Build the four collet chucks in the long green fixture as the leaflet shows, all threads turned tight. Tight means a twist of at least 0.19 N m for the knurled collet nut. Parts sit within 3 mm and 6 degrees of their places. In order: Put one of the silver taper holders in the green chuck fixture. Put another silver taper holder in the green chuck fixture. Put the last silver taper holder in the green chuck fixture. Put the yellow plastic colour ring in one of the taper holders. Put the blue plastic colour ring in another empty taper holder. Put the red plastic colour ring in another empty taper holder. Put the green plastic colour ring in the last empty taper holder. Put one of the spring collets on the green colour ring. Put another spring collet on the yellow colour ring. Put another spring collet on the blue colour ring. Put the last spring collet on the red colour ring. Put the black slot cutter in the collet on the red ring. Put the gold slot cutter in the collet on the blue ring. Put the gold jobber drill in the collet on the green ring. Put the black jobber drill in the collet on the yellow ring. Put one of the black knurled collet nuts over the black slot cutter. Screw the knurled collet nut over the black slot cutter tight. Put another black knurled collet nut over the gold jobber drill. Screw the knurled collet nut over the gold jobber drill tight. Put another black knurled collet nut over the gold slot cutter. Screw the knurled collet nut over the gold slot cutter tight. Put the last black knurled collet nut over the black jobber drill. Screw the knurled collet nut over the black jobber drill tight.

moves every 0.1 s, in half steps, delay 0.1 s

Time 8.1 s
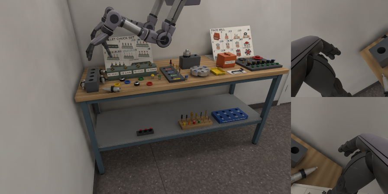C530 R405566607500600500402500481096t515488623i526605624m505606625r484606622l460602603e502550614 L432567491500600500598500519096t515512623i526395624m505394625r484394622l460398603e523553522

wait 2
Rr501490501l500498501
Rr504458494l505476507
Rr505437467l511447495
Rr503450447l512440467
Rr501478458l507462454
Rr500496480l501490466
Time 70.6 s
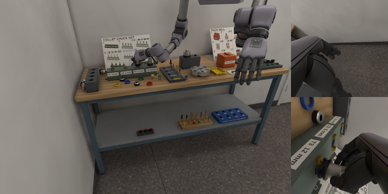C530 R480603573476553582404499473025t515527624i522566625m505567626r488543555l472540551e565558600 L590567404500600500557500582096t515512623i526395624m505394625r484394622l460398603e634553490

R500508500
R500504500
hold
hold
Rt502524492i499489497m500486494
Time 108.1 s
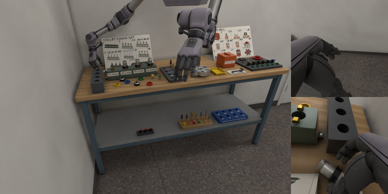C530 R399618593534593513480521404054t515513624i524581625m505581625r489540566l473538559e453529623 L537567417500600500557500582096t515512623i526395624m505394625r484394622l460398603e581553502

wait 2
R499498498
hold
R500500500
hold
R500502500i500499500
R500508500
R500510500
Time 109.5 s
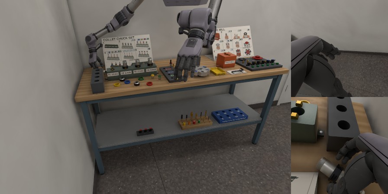C530 R398621593534593513480521404054t515512624i524581625m505581625r489540566l473538559e452530619 L537567416500600500557500582096t515512623i526395624m505394625r484394622l460398603e581553502

R500512500
R500512500
R500510500
R498510501
R500512500
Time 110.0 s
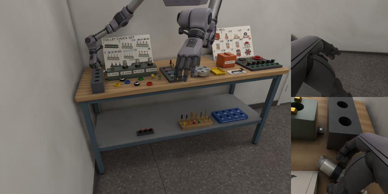C530 R398624594534593513480521404054t515512624i524581625m505581625r489540566l473538559e451531614 L537567416500600500557500582096t515512623i526395624m505394625r484394622l460398603e581553502

R498512501
R498510501
R499506498500498500500e481488458
Re489492474
R502500499500500500500
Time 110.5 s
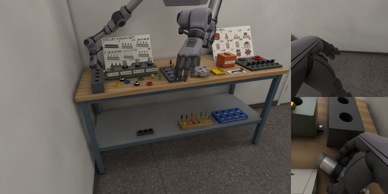C530 R398627594534593513480521404054t515512624i524581625m505581625r489540566l473538559e447529604 L537567417500600500557500582096t515512623i526395624m505394625r484394622l460398603e581553502

hold
Re499498496
hold
hold
Rt500501500i500499500m500499500
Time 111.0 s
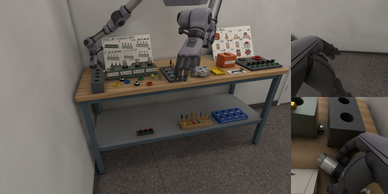C530 R398627594534593513481520404054t515512624i524581625m505581625r489540566l473538559e447529603 L537567416500600500557500582096t515512623i526395624m505394625r484394622l460398603e581552502

Rt500505500i500496500m500496500
Ri500495500m500495500
Rt500505500i500495500m500495500e503504509
Rt500504500i500495500m500495500
Rt500504500i500495500m500495500
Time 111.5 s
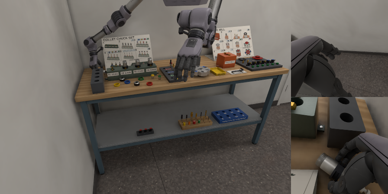C530 R398627593534593513481521404042t515518624i523574625m505576626r489540566l473538559e447529604 L537567417500600500557500582096t515512623i526395624m505394625r484394622l460398603e581552502

Ri500495500m500500499
Rt500499500i500495500m500501499
Rt500506499i500497499m500496499
Rt501519497i499492498m500488498r500500498l500500498
Rt502531491i499486496m500484495r500500497
Rt503534489i499484495m500483494l500500497
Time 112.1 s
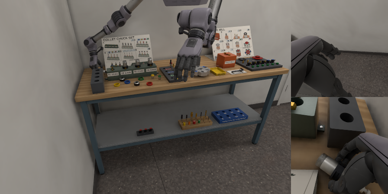C530 R398627593534593513480520404039t515519624i523571625m505575625r489540565l473538559e447529604 L537567416500600500557500582096t515512623i526395624m505394625r484394622l460398603e581552502

Ri499482495m500482494r500500497
Rr500500497l500500498
R496496501l500500498e503504509
R494482502r500500497l500500498e520510556
R498466501e529506587
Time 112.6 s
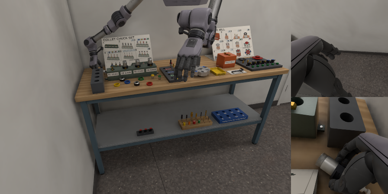C530 R398627594534593513481521404037t515521624i523571625m505574625r489540561l473538555e448530605 L537567416500600500557500582096t515512623i526395624m505394625r484394622l460398603e581552502

R503446497500498500500m500481494r500501497l500501498
R506422487498492501500
R514406474498486501500
R526412455497484499500t505533489r500501499l500501498
R543430436497484497500
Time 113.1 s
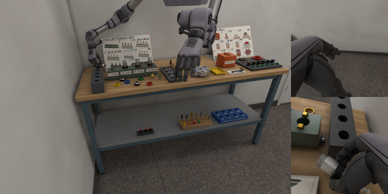C530 R401608590532593516488521403037t514521624i523571625m505575626r488541557l473539553e453521633 L537567417500600500557500582096t515512623i526395624m505394625r484394622l460398603e581552502

R553452422499484498500
R557470416499484498500
R558486413497484499500
R557492410498484501500
R557496410498486501500
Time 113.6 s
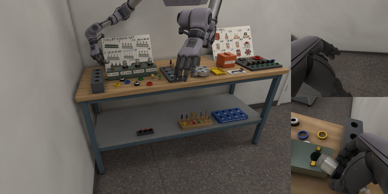C530 R414599571531593520502520402037t515521624i523571625m505574626r488542556l472539551e455523634 L537567417500600500557500583096t515512623i526395624m505394625r484394622l460398603e581552502

R558496411497486499500
R558496413499484498500
R558498411500484500500
R558498411500484500500
R558502411498484501500
